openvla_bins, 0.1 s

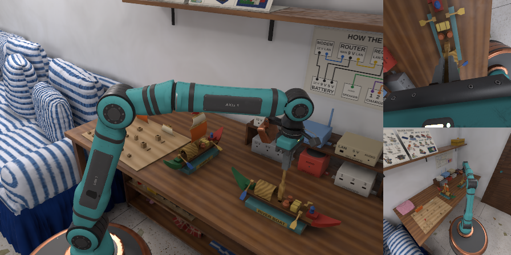R 319 127 1038, 1 88 48, -66 37 -66, 7. Base. Camera 1609, -1 -88 -48

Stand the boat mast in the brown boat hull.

128 129 128 128 128 128 1 128 128 128
